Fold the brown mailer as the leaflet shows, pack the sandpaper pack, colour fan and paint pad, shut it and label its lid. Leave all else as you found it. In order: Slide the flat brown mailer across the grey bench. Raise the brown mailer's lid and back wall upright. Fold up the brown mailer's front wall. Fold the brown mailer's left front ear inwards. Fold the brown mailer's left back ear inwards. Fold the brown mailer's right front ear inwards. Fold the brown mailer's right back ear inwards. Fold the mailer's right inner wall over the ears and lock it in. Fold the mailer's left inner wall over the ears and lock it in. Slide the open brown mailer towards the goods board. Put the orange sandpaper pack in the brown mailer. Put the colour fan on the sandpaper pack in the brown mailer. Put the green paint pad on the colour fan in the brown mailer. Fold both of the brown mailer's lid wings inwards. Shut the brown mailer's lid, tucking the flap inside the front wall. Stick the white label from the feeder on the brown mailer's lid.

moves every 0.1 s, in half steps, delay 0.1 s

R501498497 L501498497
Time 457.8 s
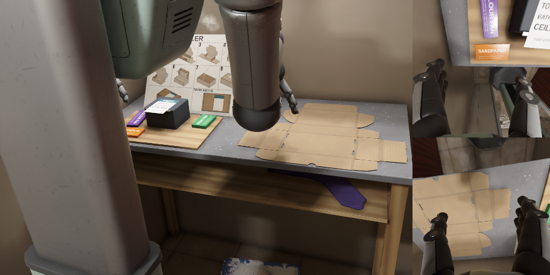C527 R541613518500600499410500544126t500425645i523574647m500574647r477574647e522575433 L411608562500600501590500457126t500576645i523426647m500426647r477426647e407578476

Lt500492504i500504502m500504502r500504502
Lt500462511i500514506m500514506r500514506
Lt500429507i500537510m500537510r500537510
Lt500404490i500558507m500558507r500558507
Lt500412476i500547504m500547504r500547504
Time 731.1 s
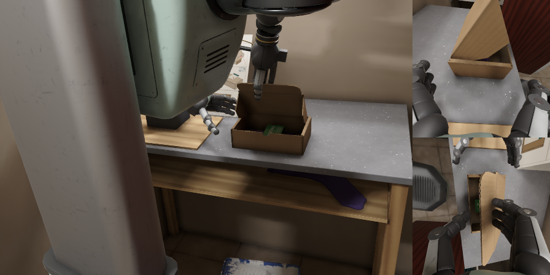C527 R534599519489597524534481592040t500470645i523528647m500528647r477528646e584510444 L511630541580550467462500408126t500594632i523408634m500409635r477408635e408539524

Rr500499500 L502500496
L512508493501500497500
L523516491500500496500
L526520489498502497500
L526516489
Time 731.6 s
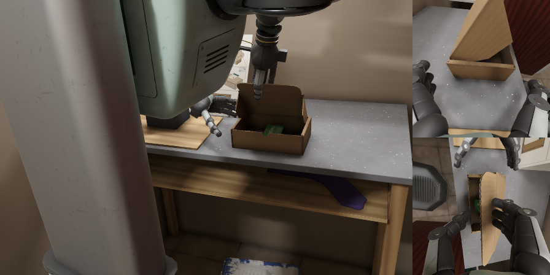C527 R534599519489597524534481592040t500470645i523528647m500528647r477528646e584510444 L514632540581548467462500408126t500594632i523408634m500409635r477408635e411542523

L525512487501500497500
L521510488
L512504493
hold
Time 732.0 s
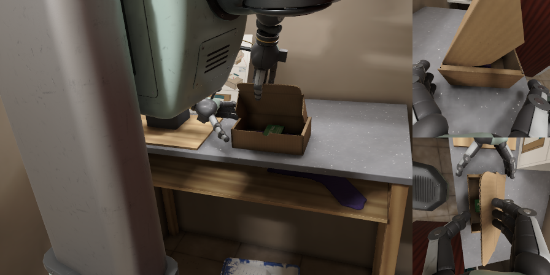C527 R534599519489597524534481592040t500470645i523528647m500528647r477528646e584510444 L519635538581547466461500408126t500594632i523408634m500409635r477408635e416546522

hold
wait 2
Rr500498501 L502498496
hold
hold
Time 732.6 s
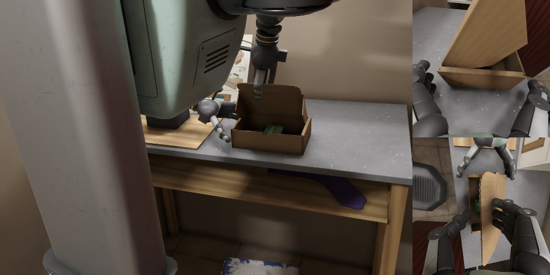C527 R534599519489597524534481592040t500470645i523528647m500528647r477528647e584510444 L520635538582547466461500408126t500594632i523408634m500409635r477408635e416546522

Rr500498500
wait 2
R498502492t500497499i500503500m500503500r500502499 L501498497t500497503i500504503m500503503r500503503
R497504488t500494500i500507500m500506500r500506499 Lt500493505i500507505m500507505r500507505
R497504488t500491500i500510500m500509500r500511499 L502500496t500490507i500510507m500510507r500510507
R497502488t500492500r500511499 Lt500488508i500511508m500511508r500512508
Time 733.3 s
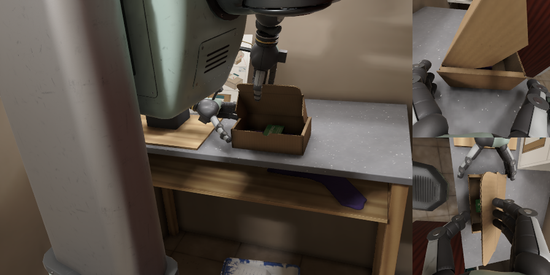C527 R534599518489596524534481592044t500468645i523530647m500530647r477530647e585511444 L520635538582547466461500408126t500592634i523411637m500411637r477410637e416546522

R498502489m500505500r500509500 L502498496t500489507i500511507m500511507r500511507
R499502491r500504500 L502498496t500489507i500511506m500511506r500511506
R499500494m500501500r500499500 Lt500489504i500512503m500511503r500511503
Rr500497500 Lt500494502i500499500m500512502r500511502
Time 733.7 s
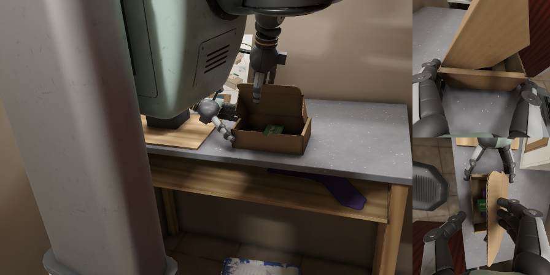C527 R533600516489596524534481592059t500461645i523537647m500538646r477541646e585511443 L521636538582547466461501408126t500581642i523422644m500423645r477423645e417546522

Lt500502499i500498499m500502501r500502500
R499500494 Lt500493503i500502501m500504502r500504502
R495512484 Lt500482507i500511504m500508504r500508504
R490524471503500501500r500498500 Lt500473509i500513505m500514505r500514505
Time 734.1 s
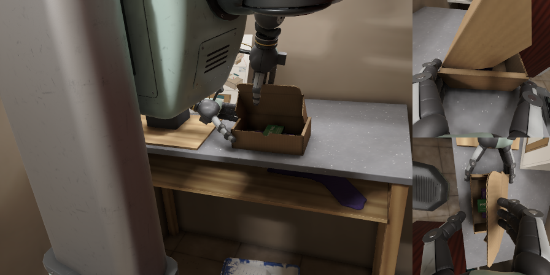C527 R533600516489596524534481592060t500461645i523538647m500538646r477540646e585511443 L521636538582547466461501408126t500581642i523423644m500426646r477428646e417546522

R489530467506500499500r500497501 Li500510504m500515505
R489534467506500499500 Lt500470509i500514505m500520504r500519503
R490536471505500497500
R489536474505500497500r500496500e501516497
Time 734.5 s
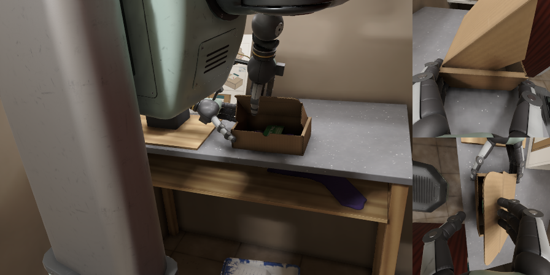C527 R531606510490596527533478592060t500461645i523538647m500538646r477540647e588516441 L520636538582547466461501408126t500578643i523426646m500428646r477429647e416546522

R491532477506500499500e503516493 Le509496504
R494524482506500499500 Li500512504m500517503
R493496492507498496500
R493464504510498494500
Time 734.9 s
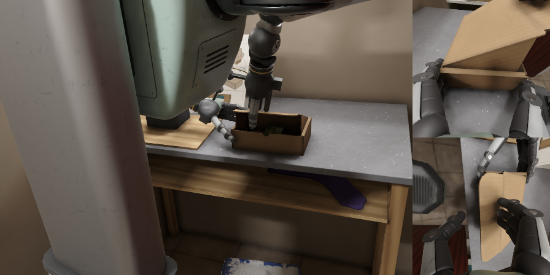C527 R529613506492595531533473590060t500461645i523538647m500538647r477539647e589519439 L520636538581547466461501408126t500579643i523427646m500429646r477429646e417545523

R492446514513496490500r500497499
R491442517514496489500
R493444523514498489500 Li500511504
R495450526512498488500r500501500e480464521
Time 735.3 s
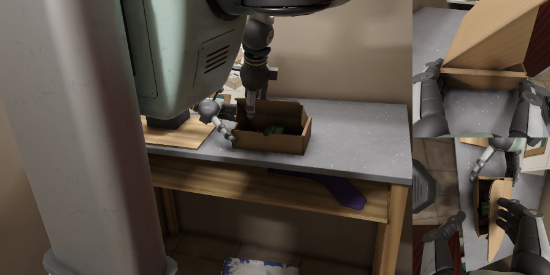C527 R527604509497592540528463588060t500461645i523538647m500538647r477536646e588515441 L521636537581547466461501408126t500579643i523427646m500429645r477429646e417545523

R498454527512500488500r500502500
R500460523512500493500
R502466520510500494500
R504470519509500495500 Lt500469509i500510504m500517504
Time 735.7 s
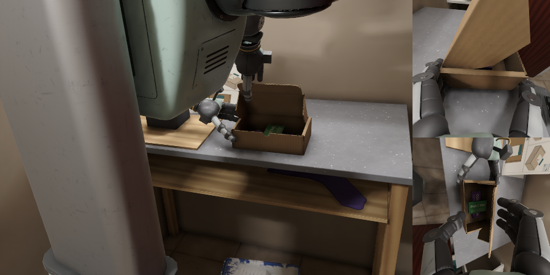C527 R527594515504588548525453585060t500461645i523538647m500538647r477537646e584508444 L521636537582547466461501408126t500579643i523427646m500429645r477429646e417545523

R502482511
hold
hold
hold
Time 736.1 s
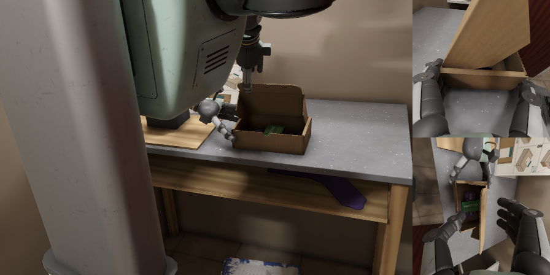C527 R527590519506586551524449583060t500461645i523538647m500538647r477537646e583506445 L521636537582547466461501408126t500579643i523426646m500429645r477429646e417545523

R509478511493500504500
R517458525484498508500
R523456538478498511500
R522470545477500509500
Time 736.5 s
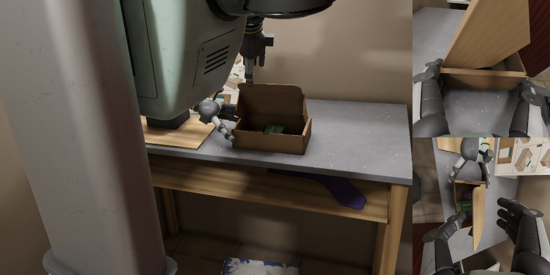C527 R530585522502590544525457587060t500461645i523538647m500538647r477537646e583504445 L521636537582547466461501408126t500579643i523426646m500429645r477429646e417545523

R521490546481500507500e466488525 Li500510503m500518504r500519504
R516510542487500505500e466500525
R512526528491500505500e473516521
R509536511495500503500e484520512
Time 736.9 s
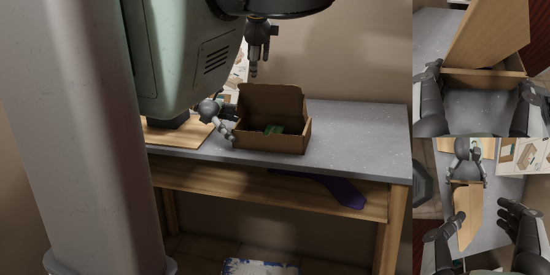C527 R533585532497595532527470592060t500461645i523538647m500538647r477537646e577501449 L521636537582547466461501408126t500579643i523427646m500429645r477429646e417545523

R503538493497500502500e492524507
R493538476e504528500 Li500508503
R486542464e510526494 Le509504499
R485552455
